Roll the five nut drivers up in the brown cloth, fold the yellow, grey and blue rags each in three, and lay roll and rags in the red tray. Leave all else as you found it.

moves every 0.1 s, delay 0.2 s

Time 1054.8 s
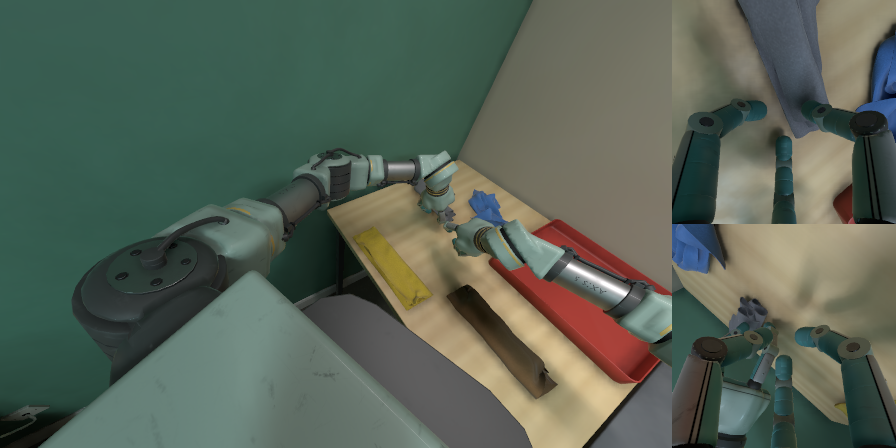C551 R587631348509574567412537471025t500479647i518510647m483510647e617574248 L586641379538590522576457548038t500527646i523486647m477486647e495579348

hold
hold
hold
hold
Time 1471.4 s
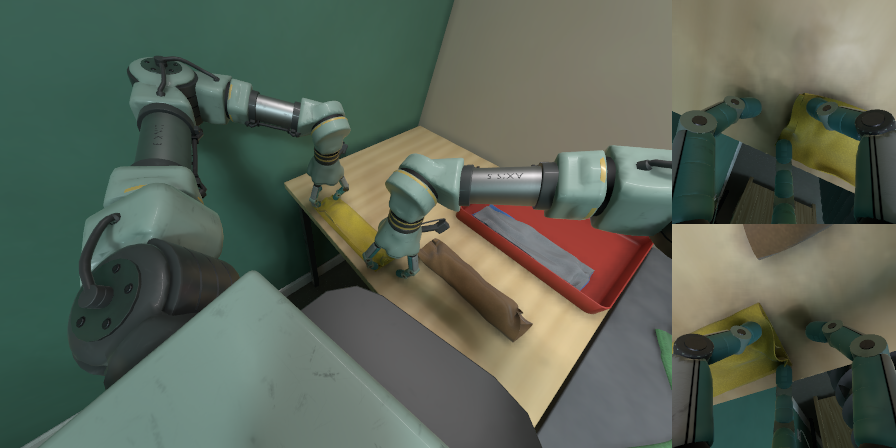C551 R531616316500600501469501405048t500468647i527516647m471516647e586533279 L490615371492599515600508501048t500532646i528484647m472484647e428538350

R498500500t500506500i495497500m505498500 L501499497t500495500i495503500m505503500
Rt500506500i495497500m505498500 L501499497t500495500i495503500m505503500
R499500499t500506500i495497500m504497500 Lt500495500i495503500m505503500
R499500499t500506500i495497500m504497500 L501500497t500495500i495503500m505503500
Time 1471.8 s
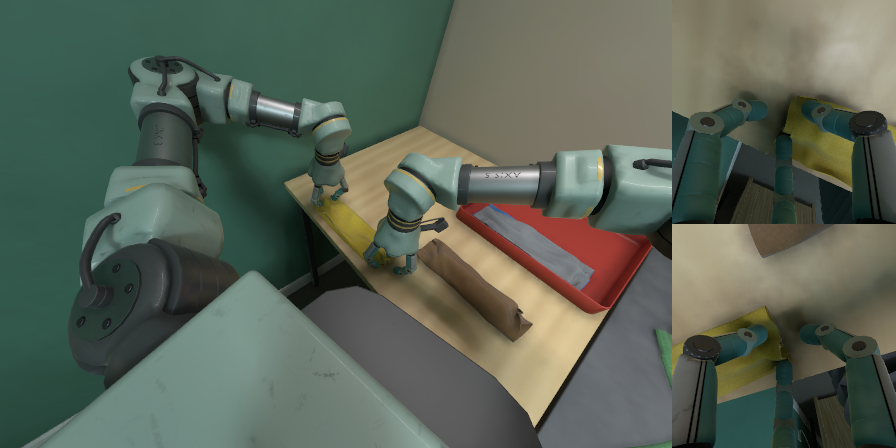C551 R530616316500600501469501405036t500474647i522512647m477514647e585533279 L491615370492599515600508501036t500527647i522487647m478487647e428538350

R499500500t500506500i495497500m504497500 Lt500495500i495503500m505503500
Rt500506500i494497500m505497500 L501500497t500495500i495503500m505503500
R499500499t500507500i494497500m505497500 Lt500495500i495503500m505503500
R498500499t500507499i494497499m505497499 L500500497t500495500i495503500m505503500
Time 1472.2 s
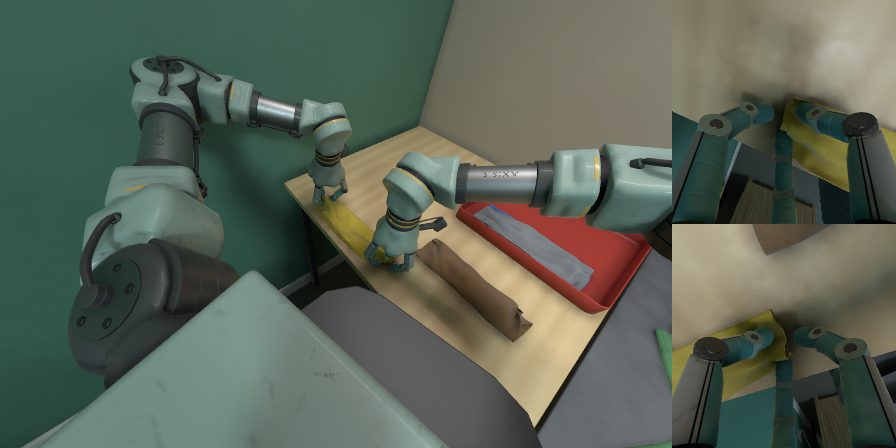C551 R530616317500600501469501405024t500480647i516509647m481511647e585533279 L491616370492599515600508501024t500521647i516490647m484490647e429538351

Rt500507499i494497499m505497500 L500500497t500495500i495503500m506503500
R499500499t500507499i495497499m505497500 L501500497t500495500i495503500m506503500
R499500500t500506500i495497500 Lt500494500i495503500m506504499
Rt500501500i495497500m505497500 L501500498t500494500i495503500m506504499
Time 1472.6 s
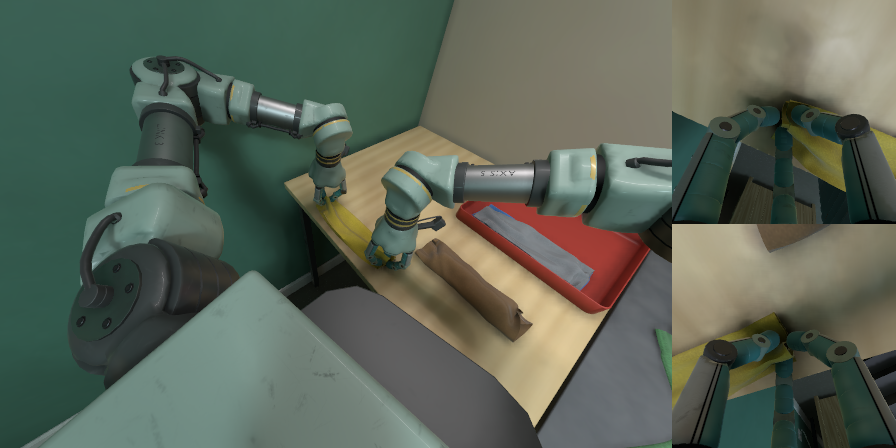C551 R529616317500600501469501405011t500487647i510506647m486508647e584534279 L491616369492599515600508501012t500516647i511494647m489493648e429538351

R498500500t500500499i494496499m506497499 L500500497t500494500i494503499m506504499
Ri493495498m506496499 Lt500499499i493504499m506504499
Ri496497498m507496499 Li493505498m507505498
Rm505497499 Lt500494497i494504496m506505496
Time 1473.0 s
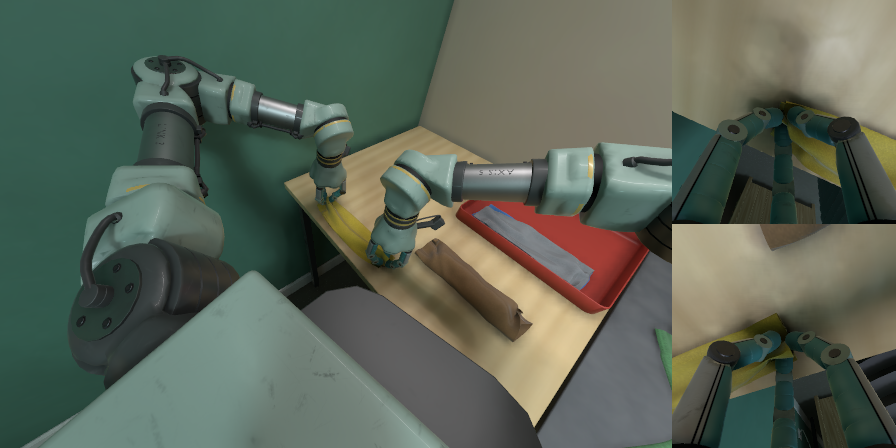C551 R529616318500600500469500405007t500487647i508505649m489506648e584534280 L492615369492598515600508501005t500513648i508495648m493495649e429538351

Rt500507497i490495494m509495495 Lt500488495i490507492m511507492
Rt500512494i483491489m514492490 Lt500483493i484509488m517510488
Rt500515492i478489485m519489486 Lt500483492i482511487m519512486
Ri479489486m519489487
R500500499
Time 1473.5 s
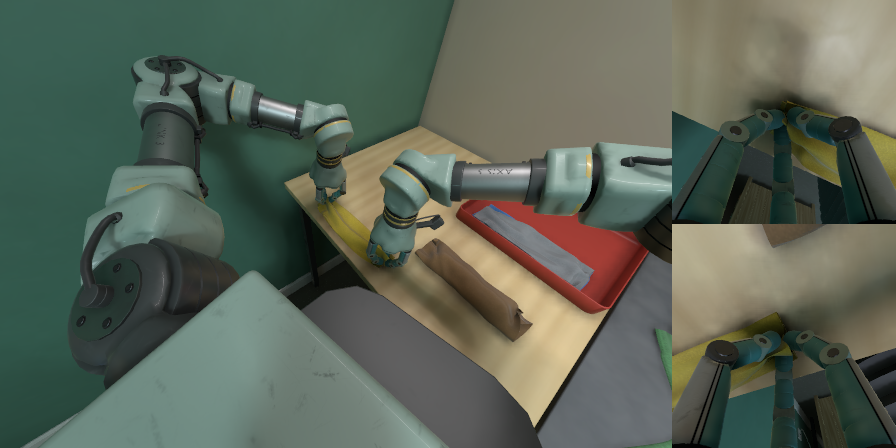C551 R529616318500600500469500405005t500488647i508503648m491505648e584534280 L492616368492598515600508501002t500512647i506495648m495495648e429538351

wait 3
R500498499 L500498499
R501496499 L500496499
R501494500 L501494499
R501492499 L501492499
R501491499 L501490499
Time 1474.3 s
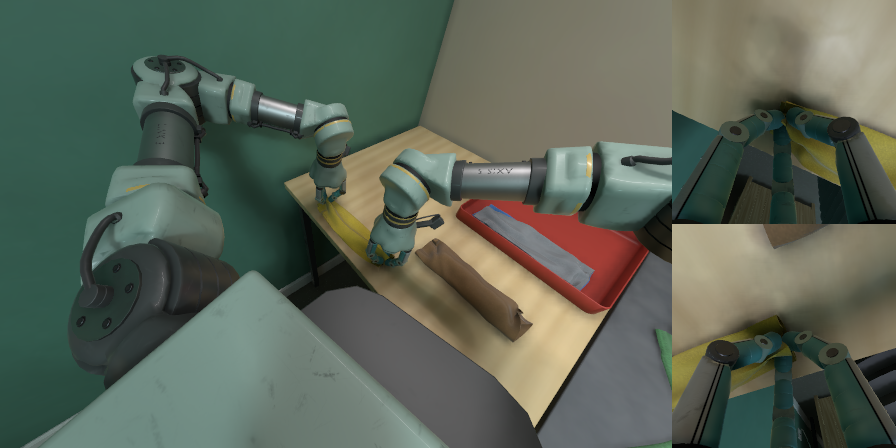C551 R529615318500600500469500405003t500489646i507502647m491504647e583533280 L492615368492599515600508501001t500511647i505495648m495495648e429538351

R501491499 L501490499
R501491500 L501490499
R500491500 L501491499
R500491500 L501491499
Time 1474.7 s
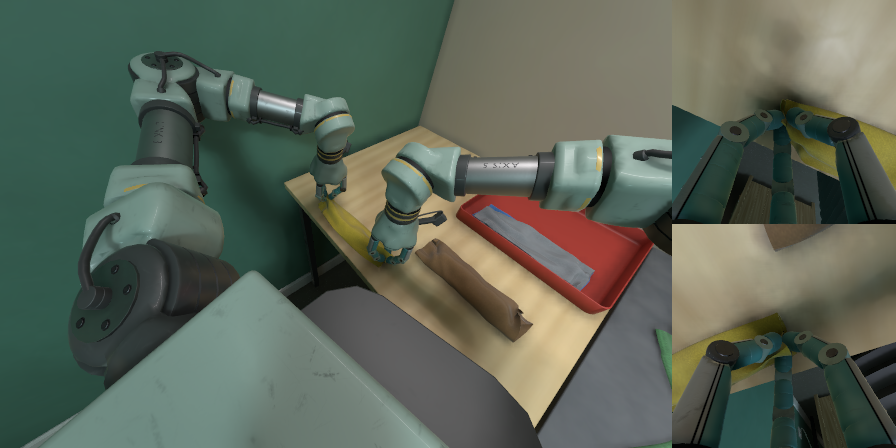C551 R529613318500600500469500405003t500489646i507502647m491504647e584532279 L492612368492598515600508501001t500511647i505495648m495495648e429537350

R500491499 L501491498
R501491499 L501491498
R501492499 L501491499
R501493499 L501492499
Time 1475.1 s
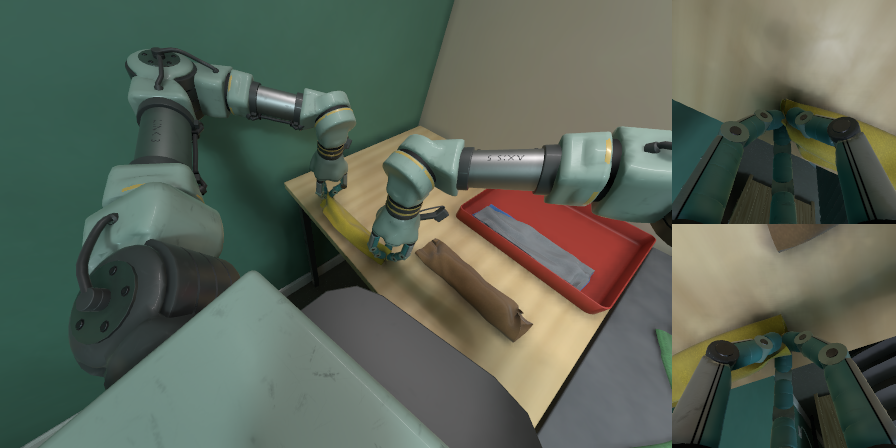C551 R529610318500600500469500405003t500489646i507502647m491504647e584530279 L492610368492599515600508501001t500511647i505495648m495495648e429536350

R500494499 L501494499
L500496499
R500497499
L500498499
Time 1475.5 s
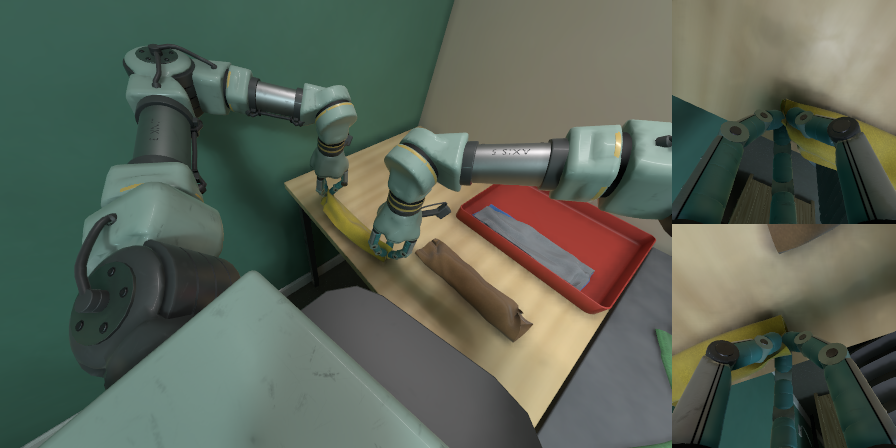C551 R529608318500600500469500405003t500489646i507502647m491504647e584529278 L493608368492599515600508501001t500511647i505495648m495495648e430535350

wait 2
R500497498 L500496499
R500495498 L500494499
R500492499 L500491498
R500491499 L500490498
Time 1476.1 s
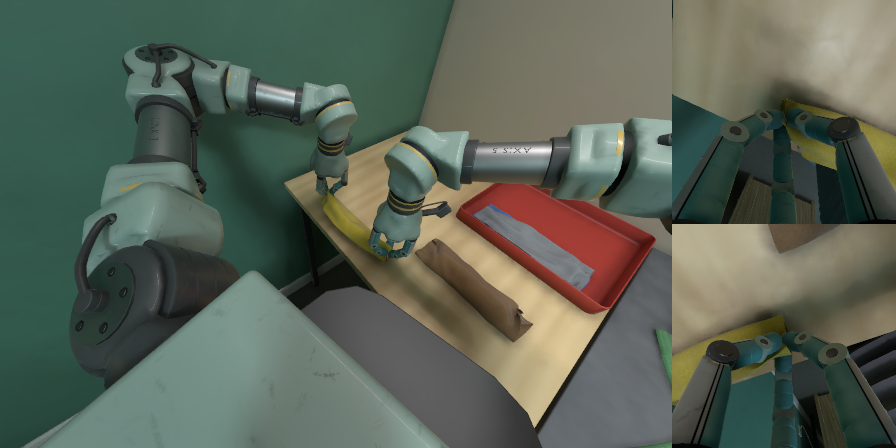C551 R529607318500600500469500405003t500489646i507502647m491504647e584528278 L493607368491598515600509501001t500511647i505495648m495495648e429535350

R500489499 L500489498
R500488499 L500489499
R501488499 L501488499
R502489500 L502488499
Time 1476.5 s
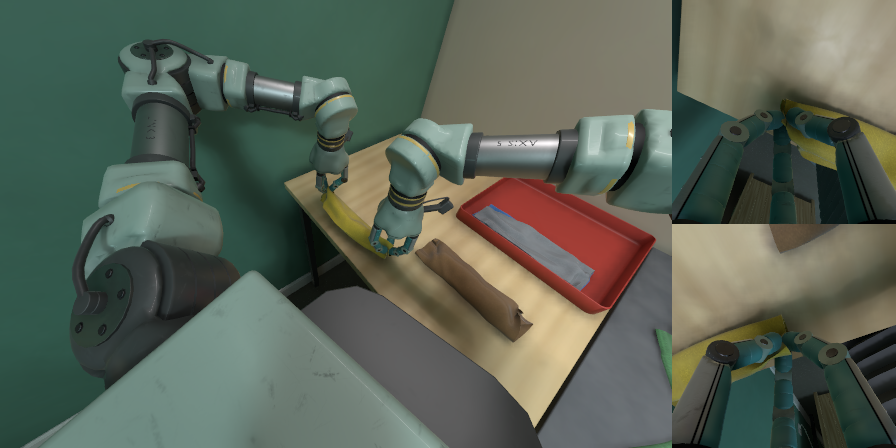C551 R529605319500600500469500405003t500489646i507502647m491504647e584527278 L493604368492598515600508501001t500511647i505495648m495495648e429533350

R503489500 L503488500
R504489501 L504489501499500500500
R506488502 L506488502
R507488503 L507488502499499500500
